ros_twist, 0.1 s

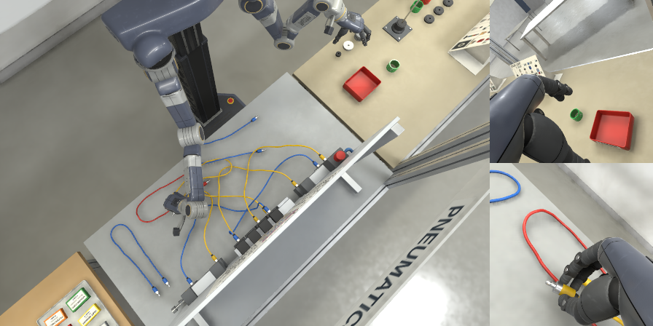R 399 -525 899, 2 -14 -99, -95 -32 2, 9, tips 14 33 124, 24 58 125, 5 58 125, -10 40 61, -21 40 55. L 410 451 1153, 16 13 -98, -77 -60 -21, 96, tips 15 12 123, 24 -106 124, 6 -106 125, -10 -40 66, -21 -39 60. Base. Camera 678 -373 2173, -17 16 -97, 68 74 0

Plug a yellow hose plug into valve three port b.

right_twist: {linear: {x: 0.000, y: 0.000, z: 0.000}, angular: {x: 0.00, y: 0.00, z: 0.00}}
right_gripper: {position: 0.000}
right_thumb: {thumb_x: 0.000, thumb_y: 0.000, thumb_z: 0.000}
right_index: {index_x: 0.000, index_y: 0.000, index_z: 0.000}
right_middle: {middle_x: 0.000, middle_y: 0.000, middle_z: 0.000}
right_ring: {ring_x: 0.000, ring_y: 0.000, ring_z: 0.000}
right_little: {little_x: 0.000, little_y: 0.000, little_z: 0.000}
left_twist: {linear: {x: 0.000, y: 0.000, z: 0.000}, angular: {x: 0.00, y: 0.00, z: 0.00}}
left_gripper: {position: 0.096}
left_thumb: {thumb_x: 0.000, thumb_y: 0.000, thumb_z: 0.000}
left_index: {index_x: 0.000, index_y: 0.000, index_z: 0.000}
left_middle: {middle_x: 0.000, middle_y: 0.000, middle_z: 0.000}
left_ring: {ring_x: 0.000, ring_y: 0.000, ring_z: 0.000}
left_little: {little_x: 0.000, little_y: 0.000, little_z: 0.000}
cmd_vel: {linear: {x: 0.000, y: 0.000}, angular: {z: 0.00}}
